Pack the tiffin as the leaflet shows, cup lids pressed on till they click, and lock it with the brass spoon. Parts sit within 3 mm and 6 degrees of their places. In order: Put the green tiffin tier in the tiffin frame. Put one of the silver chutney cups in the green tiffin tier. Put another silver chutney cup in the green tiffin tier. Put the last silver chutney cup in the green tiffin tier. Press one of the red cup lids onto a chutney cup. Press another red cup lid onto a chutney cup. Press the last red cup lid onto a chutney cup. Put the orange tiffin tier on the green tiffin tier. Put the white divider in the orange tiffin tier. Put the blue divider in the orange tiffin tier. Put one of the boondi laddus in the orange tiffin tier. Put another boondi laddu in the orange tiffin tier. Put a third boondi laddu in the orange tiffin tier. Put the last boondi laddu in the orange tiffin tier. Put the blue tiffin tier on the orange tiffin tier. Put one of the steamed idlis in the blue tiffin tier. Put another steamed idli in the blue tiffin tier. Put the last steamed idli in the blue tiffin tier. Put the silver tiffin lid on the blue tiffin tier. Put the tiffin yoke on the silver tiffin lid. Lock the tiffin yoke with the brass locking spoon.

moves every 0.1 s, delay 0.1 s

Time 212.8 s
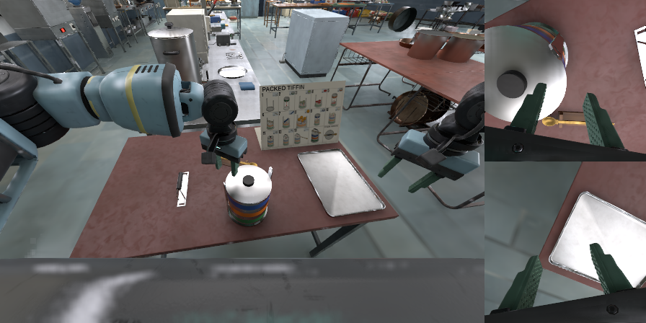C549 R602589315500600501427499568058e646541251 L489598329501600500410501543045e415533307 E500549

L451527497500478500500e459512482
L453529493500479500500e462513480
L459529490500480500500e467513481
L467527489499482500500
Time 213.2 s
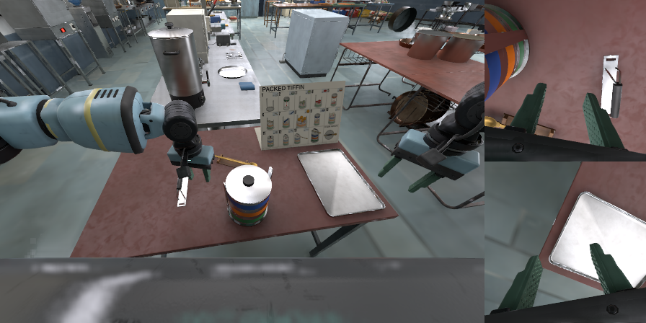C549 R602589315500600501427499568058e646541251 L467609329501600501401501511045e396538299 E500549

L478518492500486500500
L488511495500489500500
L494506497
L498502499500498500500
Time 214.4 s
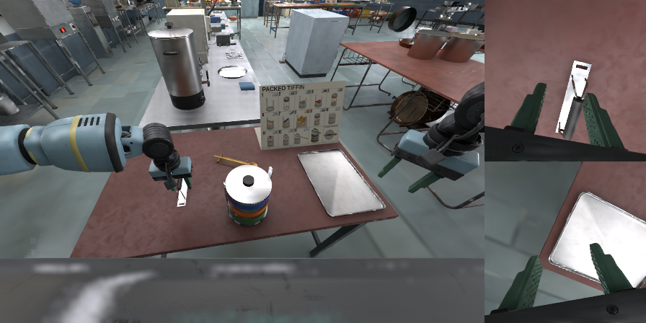C549 R602589315500600501427500568058e646541251 L449624332502600500401502486045e386546292 E500549

L486518514e502505502
L495520506
L499519501
L500515500
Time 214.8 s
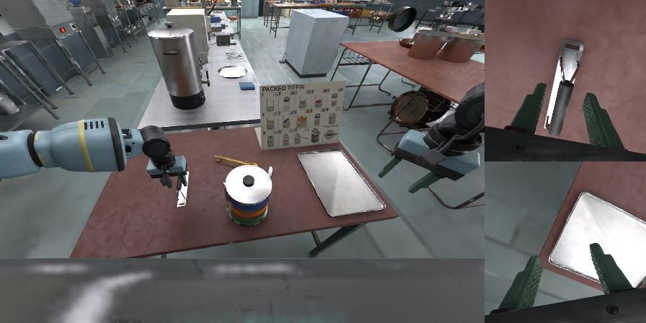C549 R602589315500600501427500568058e646541251 L443631338502600500401502486045e386549292 E500549

L500508500
L500503500500499500500
L500500500
hold
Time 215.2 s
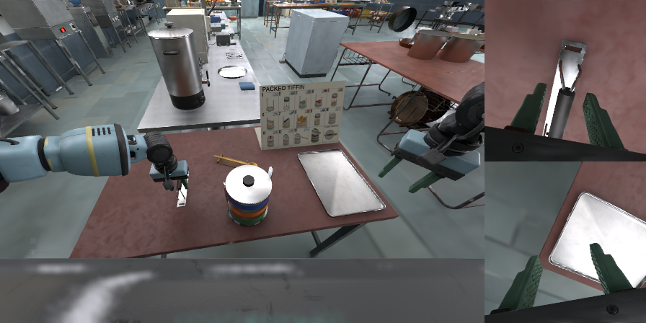C549 R602589315500600501427499568058e646541251 L443636338502600500401502486045e387551293 E500549

L500500500500500500460
L500500500500500500460
L500500500500500500462
hold
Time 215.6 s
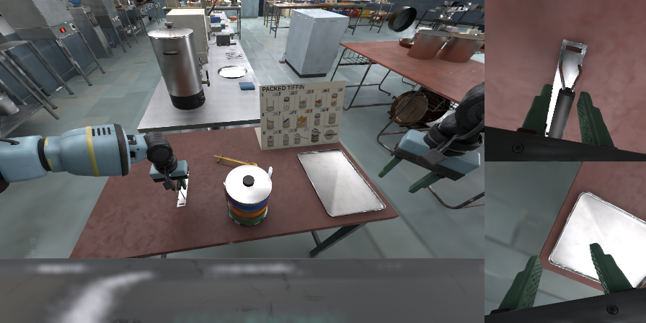C549 R602589315500600501427500568058e646541251 L443636338502600500401502485024e387551293 E500549

hold
hold
L500498500
L500492500
L500484501500501500500
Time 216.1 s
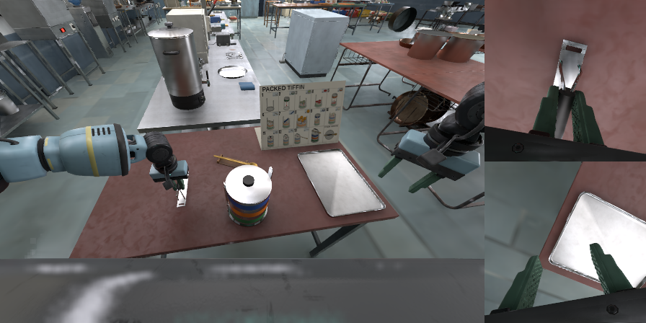C549 R602589315500600501427500568058e646541251 L443636338502600500401502485017e387551292 E500549

L501476501500504500500
L505470502500507500500
L513464506500514501500e506481505
L522460508500522501500e513479510
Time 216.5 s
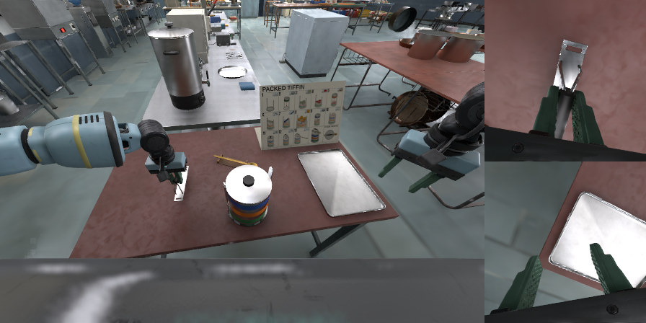C549 R602589315500600501427499568058e646541251 L444626339502600501400502491017e386547292 E500549

L530456507500526500500e518479512
L536455504500527500500
L540456500500527500500
L543459495500527500500
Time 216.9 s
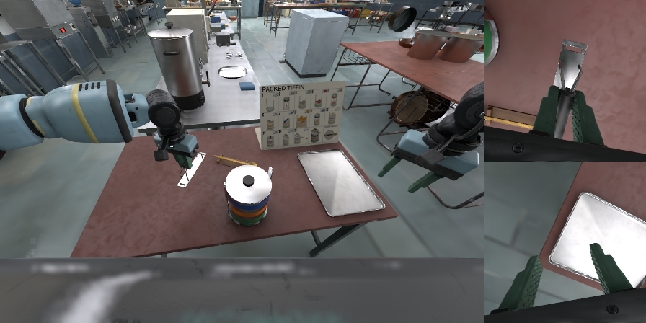C549 R602589315500600501427500568058e646541251 L458605341501600501406501533017e393538297 E500549

L545462490500528500500
L545465486500528500500e530481512
L545469482500528500500e530481510
L544473479500528500500e530485509
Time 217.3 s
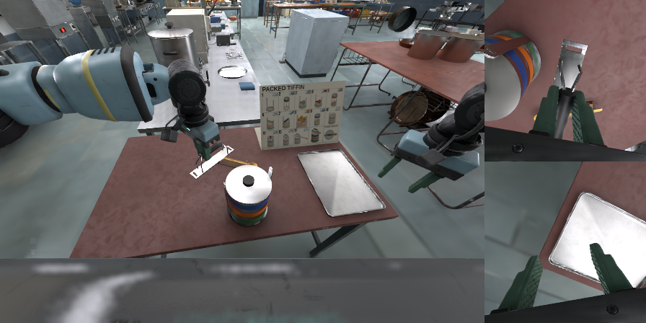C549 R602589315500600501427500568058e646541251 L478588336501600500428501569017e405530303 E500549

L537480480500525500500e526490507
L528488483500520500500e520495505
L516492489500514499500e511497502
L507497494500509499500e505498501
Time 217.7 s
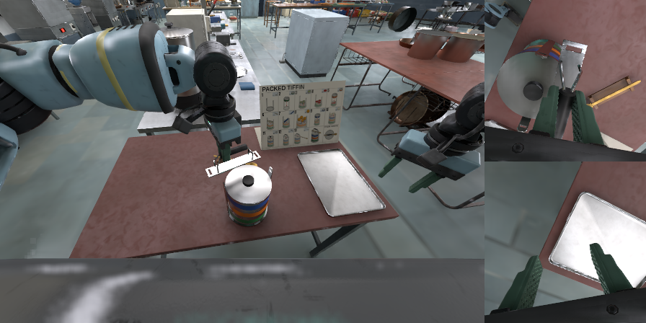C549 R602589315500600501427499568058e646541251 L492581328501600500456500590017e417525306 E500549

L502499498500505500500
L501500500
hold
hold
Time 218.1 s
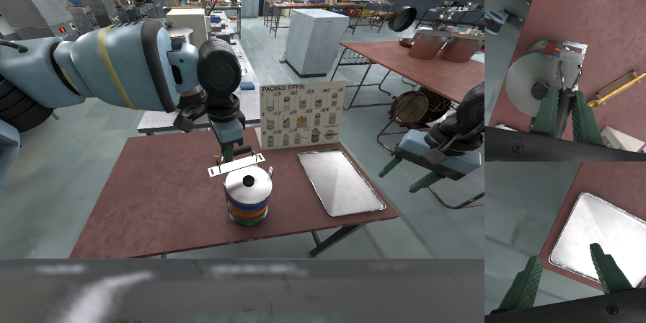C549 R602589314500600501427499568058e646541251 L493580327501600500462500593017e418524306 E500549

L504501497
L508503494
L512504491
L514505489500499500500
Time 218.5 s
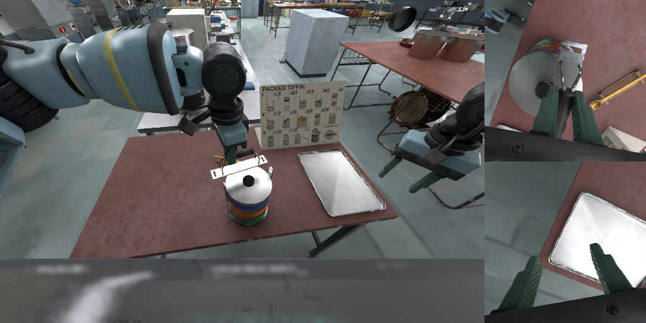C549 R602589314500600501427500568058e646541251 L496581325501600500462500593017e420524306 E500549

L513504490
L509503493
L507502495
L505502497
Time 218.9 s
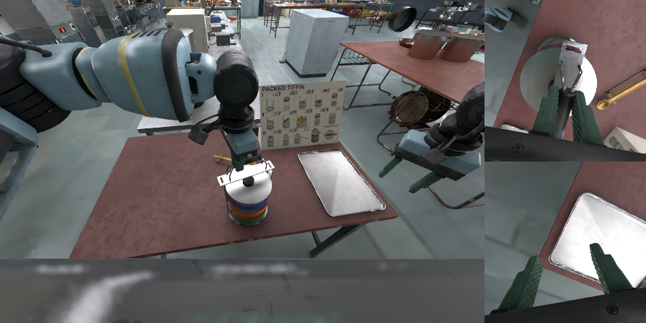C549 R602589314500600501427500568058e646541251 L501583321501600500461500592017e424525308 E500549

L503501498
hold
L500499500
hold
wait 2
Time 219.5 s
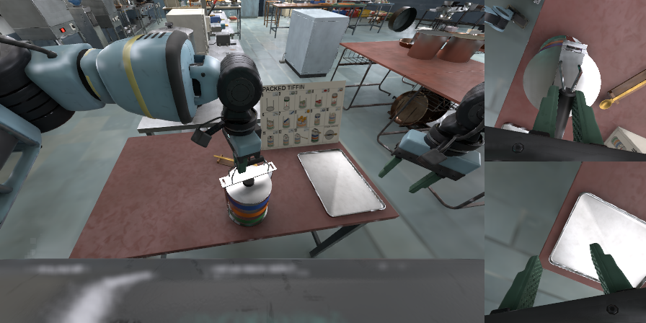C549 R602589314500600501427500568058e646541251 L502583320501600500461500592017e425525308 E500549

L500500500
L500501500
L500503500
L500504500
L500505500
L500505500
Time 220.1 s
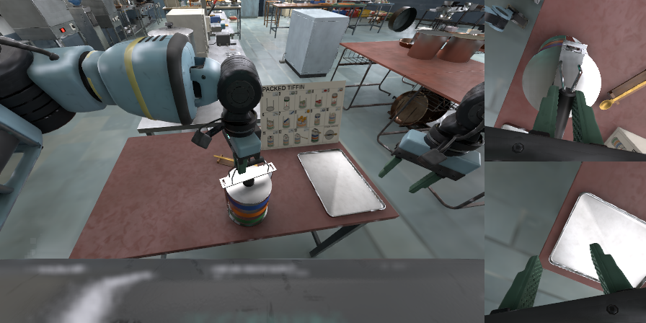C549 R602589314500600501427500568058e646541251 L502584320501600500461500592017e425526308 E500549

L500505499
L500505500
L500506500
L500505500
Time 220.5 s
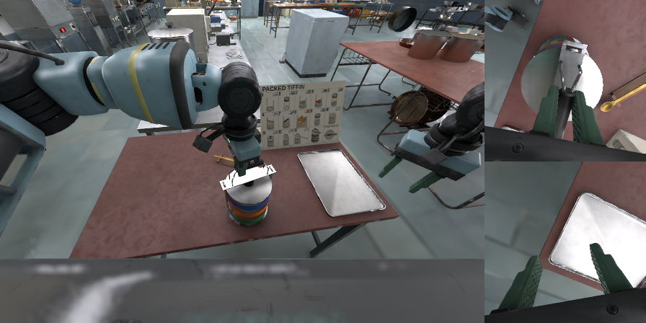C549 R602589314500600501427500568058e646541251 L502587320501600500461500592017e425527308 E500549

L500505500
L500505500
L500505500
L500503500
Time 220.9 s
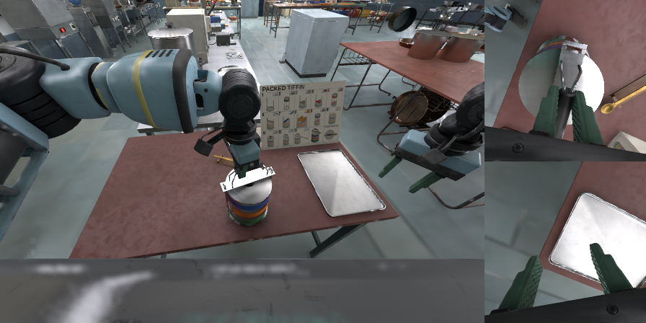C549 R602589314500600501427500568058e646541251 L502589320501600500461500592017e425529309 E500549

L500500500
hold
hold
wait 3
R500500501501505500497 L500500500500500500535
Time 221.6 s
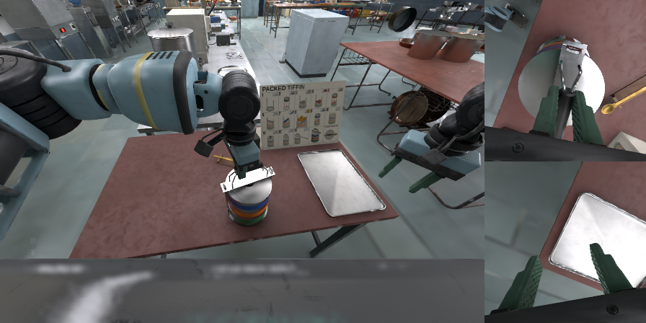C549 R602589314500600501427500568058e646541251 L502590320501600500461500592017e425529309 E500549

R499501502501511499500
R495503504501518498500
R491505507502525497497 L499499500
R487508510502531496500 L495495498
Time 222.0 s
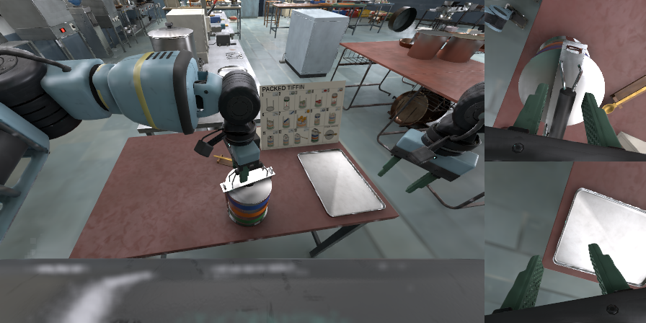C549 R602589315501600502435499576055e646541252 L502590320501600500461500592041e425529309 E500549

R484510512502535495500 L488491496
R481511514502537495500 L473494492
R479513516501538495500e484496535 L457498489
R477513516500537494500e480495538 L445501490
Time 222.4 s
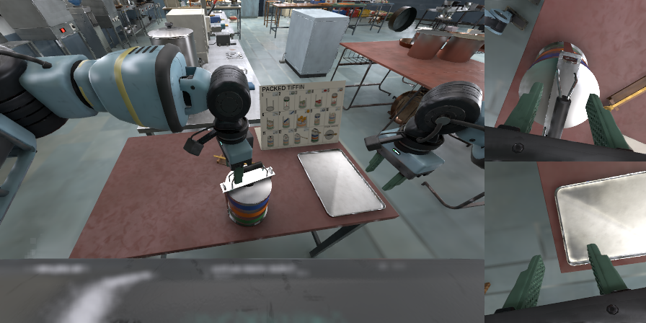C549 R594594320509600502486500599052e642541263 L495587318501600500461500592052e418528307 E500549

R476512516500537494500e477497538 L438503492
R475514516499537495500 L435503496
R475515516498537496500 L435503499e445507464
R474514517497537496500 L436502503e451506461
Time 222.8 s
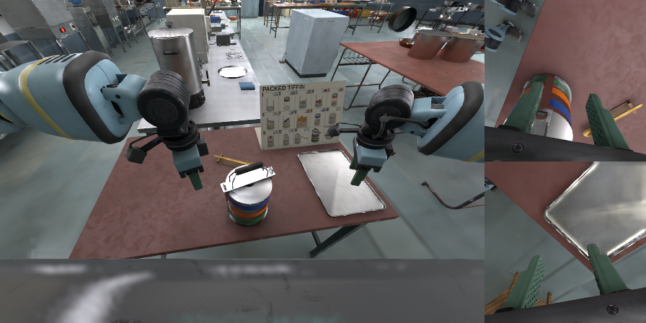C549 R584600327516598493541500591052e632539280 L469588315501600501461500592052e394530296 E500549

R473514517497537496500 L436502505e456509459
R472516517496537497500 L436502508e462511459
R472515517496537497500 L436501511e468510460
R471515517496537498500 L437500514e475508464
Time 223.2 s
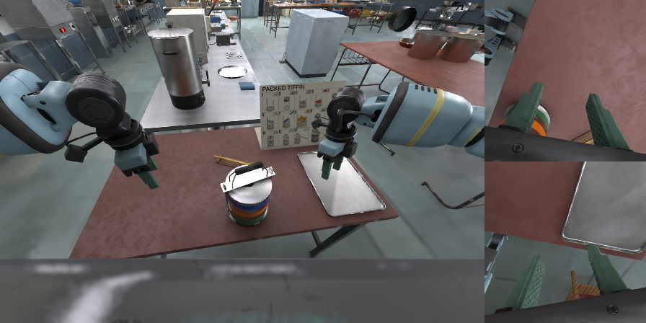C549 R572607335514597478584501554052e619542293 L441589318501600501461500592052e374534278 E500549

R471516517495537499500 L438500515e481509470
R471514518495537499500 L444499516e487506477
R470515519495537500500 L453499516
R469514520496537501500 L466498513
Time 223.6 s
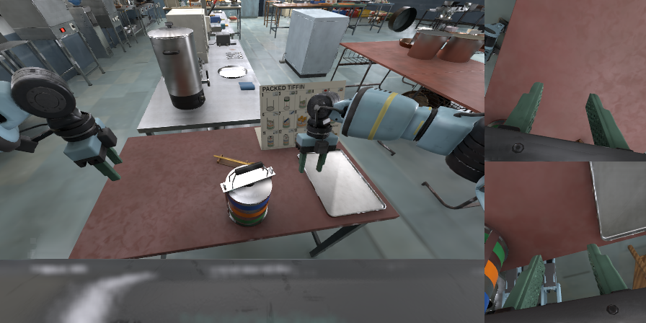C549 R559613342500594466600500500052e607547302 L414589324501600501461500592052e365537264 E500549

R470515519496536502500 L479499509
R471514519496536502500 L490499505
R471514520496537503500
R471514520497537504500
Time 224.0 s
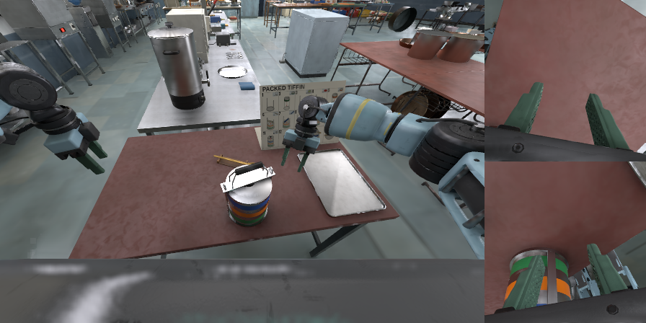C549 R545619351478591465585500447052e598554306 L404588328501600501461499592052e364538261 E500549

R471514520497537504500
R473513520498537505500
R475512521499537505500
R477511520499537505500
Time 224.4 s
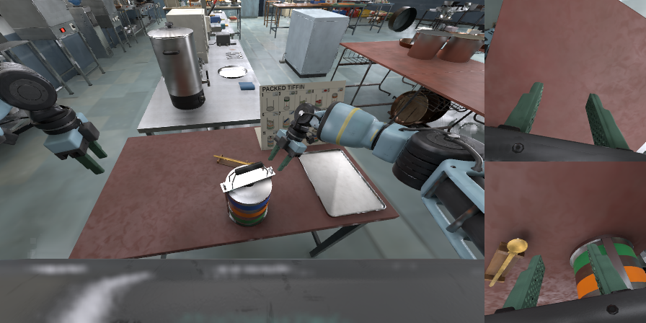C549 R532625360456587479542500409052e595560306 L404588328500600501461499592052e364538261 E500549

R479510518500536506500
R485508515501533505500e510499496
R490504512501528504500
R494501507501520503500
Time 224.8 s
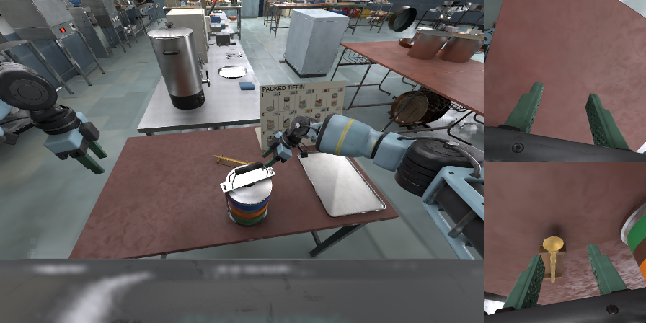C549 R523630368445583506489500401052e597562304 L404588328500600501461499592052e364538261 E500549

R498502503501513502500
R499500501501507501500
hold
R500500500
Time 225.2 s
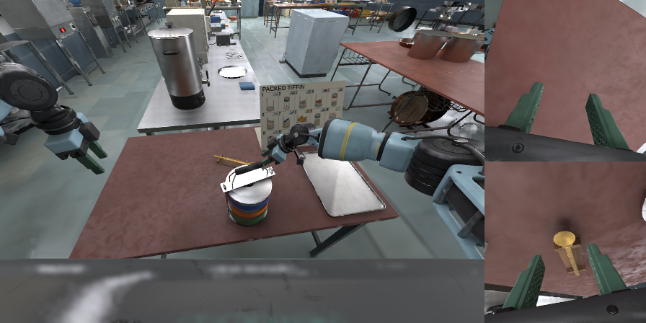C549 R522630370445581519468500405052e600560304 L404588328500600501461499592052e364538262 E500549

hold
R499501500
R496505502
R493511503
R488518505500499500500
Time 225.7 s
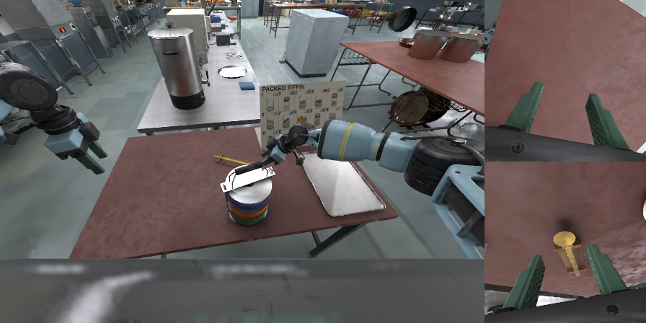C549 R521631370445581519468500405052e599561304 L404588328500600501461499592052e364538262 E500549

R485523506
R486521506
R489517505
R491513503
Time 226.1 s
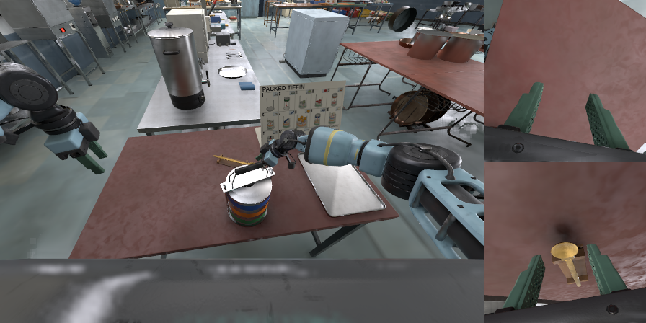C549 R515640372445581518469500405052e590567306 L404588328500600501461499592052e364538261 E500549

R493511502
R496506501
hold
hold
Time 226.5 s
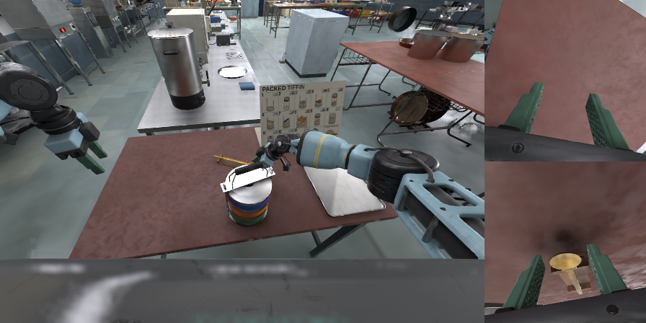C549 R512645373445581518469500405052e586571306 L404588328500600501461499592052e364538262 E500549

hold
R500500500500500500460
R500500500500500500460
R500500500500500500460
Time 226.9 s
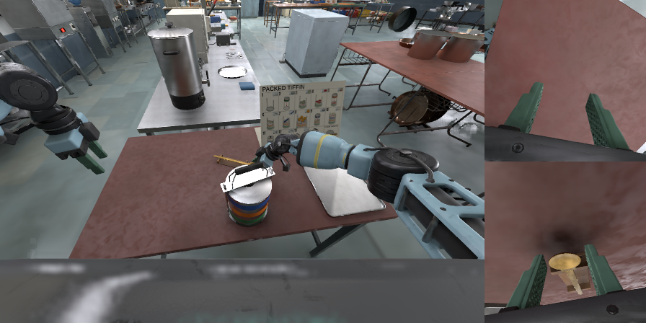C549 R512645373445581519468500405039e586570306 L404588328500600501461499592052e364538262 E500549

R500500500500500500466
R500499500
R500492501
R502482500
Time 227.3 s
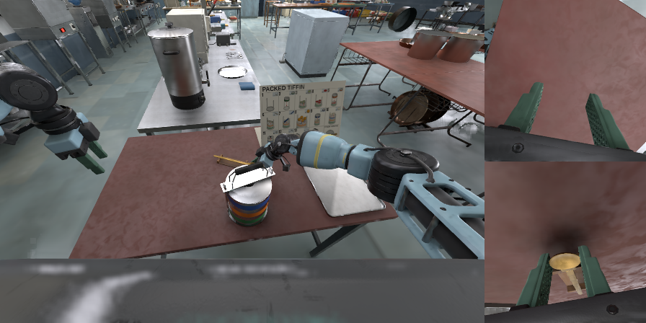C549 R512644373445581518468500405032e586570306 L404588328500600501461499592052e364538262 E500549

R508473498500499500500
R516467496500498500500
R530464493500496501500
R543464489500493501500
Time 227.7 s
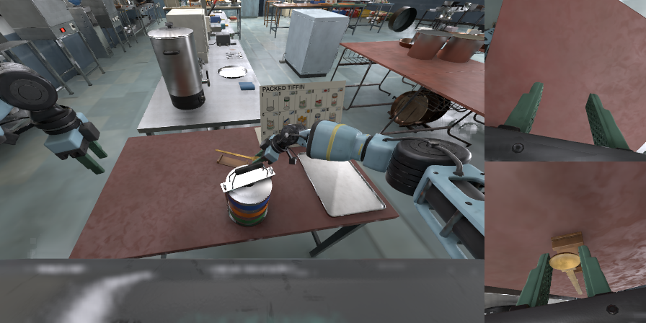C549 R517632372445581518470501405032e592563306 L404588328500600501461499592052e364538262 E500549

R550464486499491500500
R551464484499489500500
R551465482499486500500
R552466481500484500500
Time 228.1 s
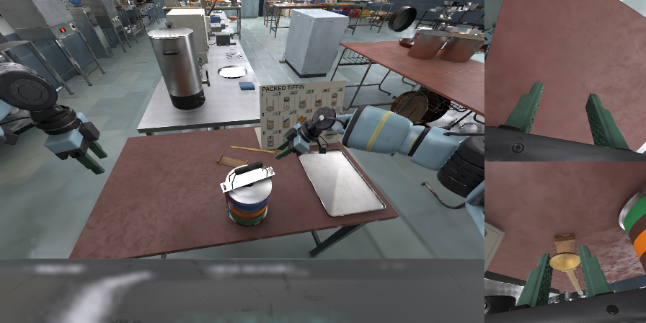C549 R539616366443581509484500401032e610556299 L404588328500600501461499592052e364538262 E500549

R553467481500482500500
R553468481499480500500
R550471481499478500500
R546476482500477500500
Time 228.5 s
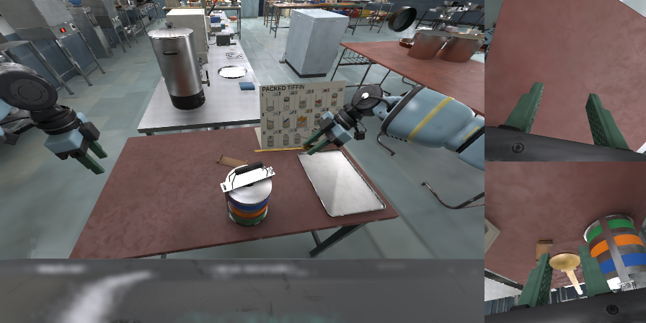C549 R562602358443582493512501401032e622551291 L404588328500600501461499592052e363538262 E500549

R532488487499481500500
R518501492499486500500
R507511497500491500500
R502514499 L500500500
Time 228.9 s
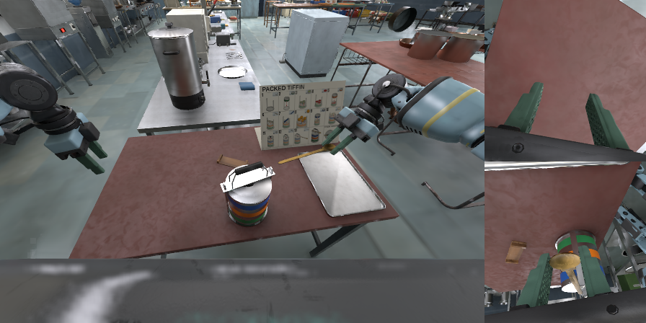C549 R575598353446582479537500407032e623549289 L404588328500600501461499592052e364538262 E500549

R500510500
hold
hold
hold
R494500498
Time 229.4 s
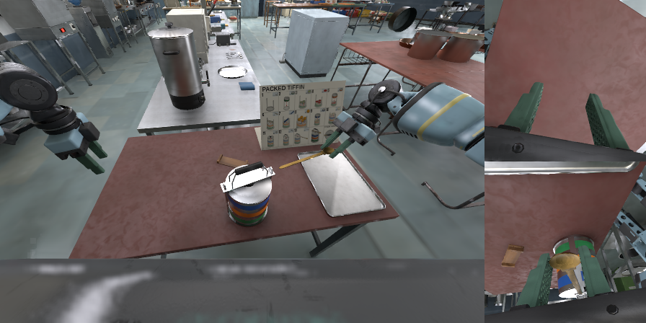C549 R575602353447582478538501408032e623550290 L404588328500600501461499592052e364538262 E500549

R489499495
R488499494
R489499495500501501500
R493500497
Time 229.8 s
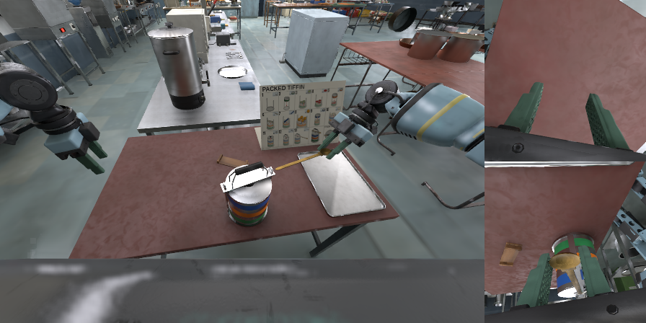C549 R571601351447582478538501408032e623550289 L404588328500600501461499592052e364538262 E500549

hold
hold
hold
R499500500
R498499500
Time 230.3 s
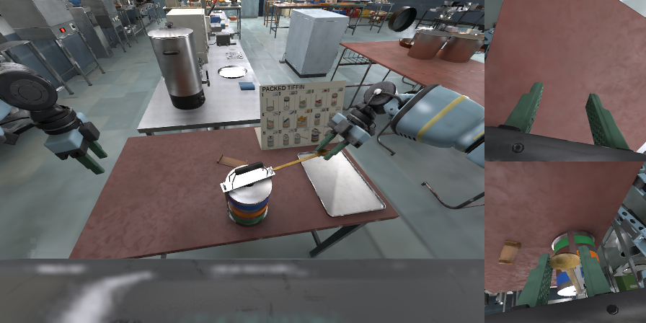C549 R569601350446581479537501407032e624551289 L404588328500600501461499592052e364538262 E500549

R497499499
R496499498
R495500498
R495500498e499496501
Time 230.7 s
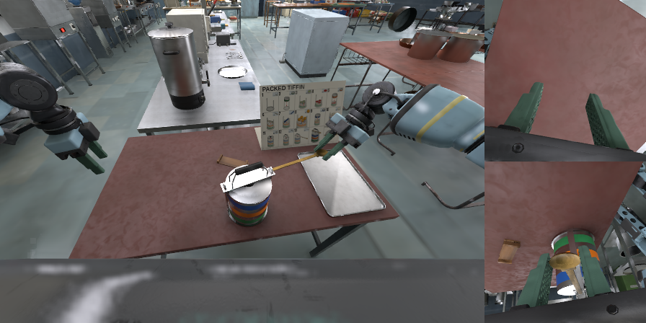C549 R568601350446581479537501407032e624550289 L404588328500600501461499592052e364538262 E500549

hold
hold
hold
hold
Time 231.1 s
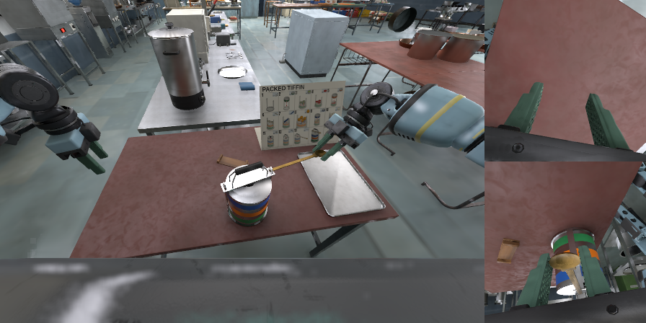C549 R567602350446581479538501407032e623550289 L404589329500600501461499592052e364538262 E500549

R492500497
R485500494
R480500492
R477500491
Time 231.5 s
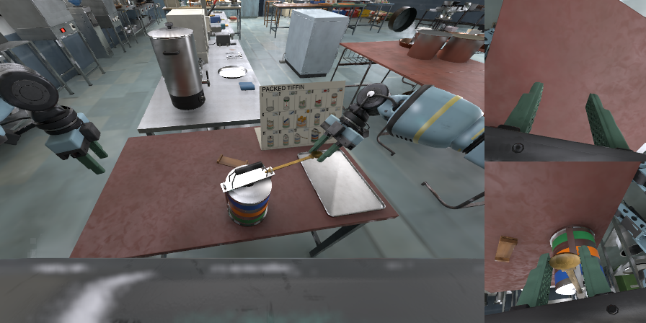C549 R562602348446581479537501407032e623550289 L404588329500600501461499592052e364538262 E500549

R476500490
R476500490499500501500
R476500490
R475500490
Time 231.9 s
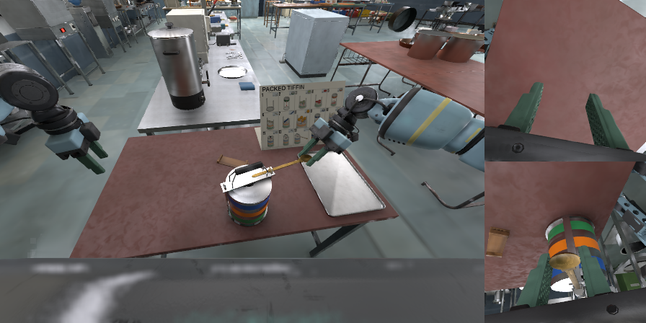C549 R552602344445581478537500407032e623550290 L404588329500600501461499592052e364538262 E500549

R476500490
R477500490
R478500491
R479500492
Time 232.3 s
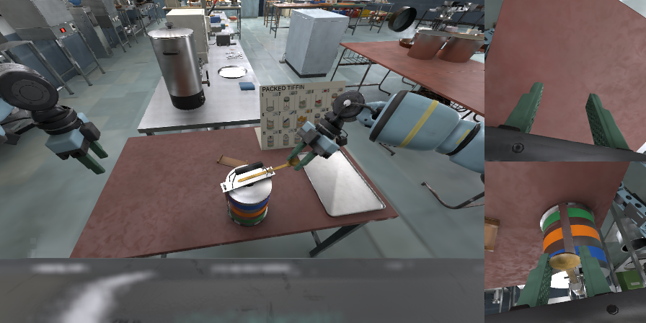C549 R541602339445581478538500407032e621550292 L404588329500600501461499592052e364538262 E500549

R484500494
R489499495
R494499497
hold
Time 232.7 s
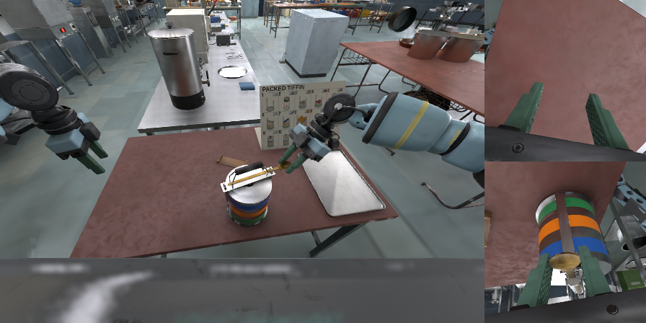C549 R535602337445581478537500407032e619551293 L404588329500600501461499592052e364538262 E500549

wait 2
R500500500
R499500499
R498500498
R497500498
R496499499
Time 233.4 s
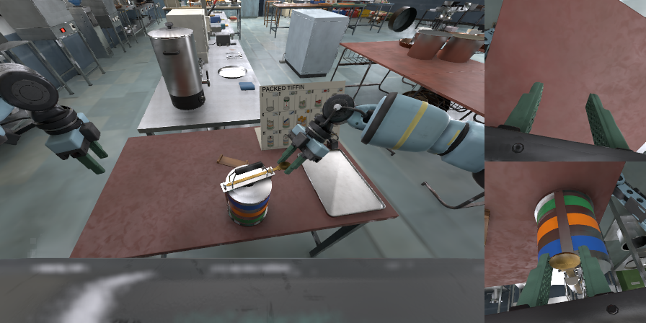C549 R534602336445581478538500407032e619551293 L404588329500600501461499592052e364538262 E500549

R496499499
R496500498
R495500498
R495500498
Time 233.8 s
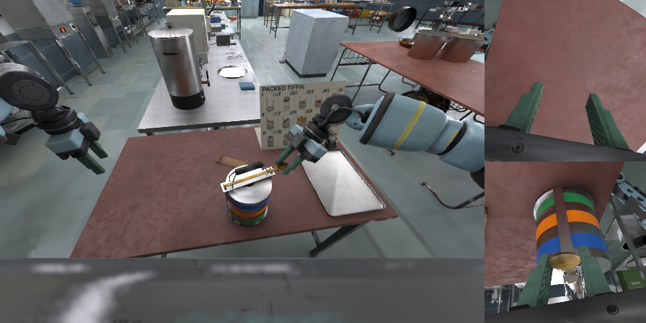C549 R532602335445581478537500407032e618550294 L404588329500600501461499592052e364538262 E500549

R495501498500499500500
R495501499
R495501499
R496501498
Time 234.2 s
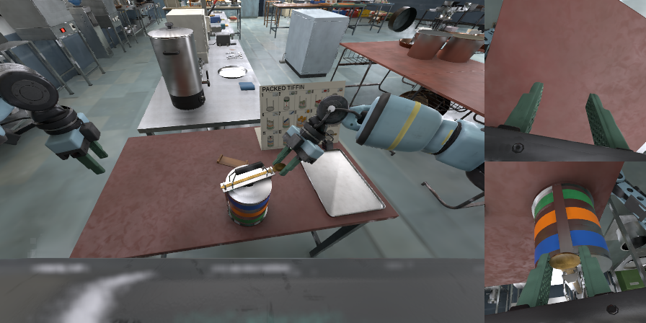C549 R530602335445581478538500408032e617551295 L404588329500600501461499592052e364538262 E500549

hold
hold
R500500500
hold
R500500500500500500514
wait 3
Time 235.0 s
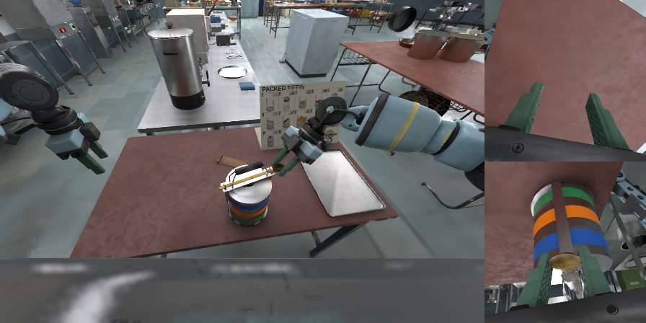C549 R529602334445581478538500408032e617551295 L404588329500600501461499592052e364538262 E500549

hold
hold
R502497501
R505492502
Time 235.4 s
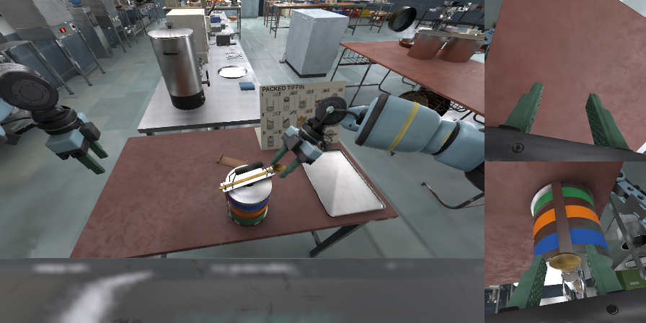C549 R529602334445581478538500408046e617551295 L404588329500600501461499592052e364538262 E500549

R509486504
R513481506
R516475506
R517469507e506484496
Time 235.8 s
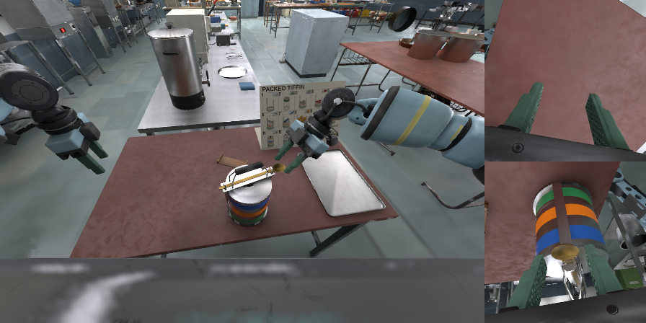C549 R533596336445581478538500408046e618548294 L404588329500600501461499592052e364538262 E500549

R518466508e505482496
R518464508
R516467507
R511478504
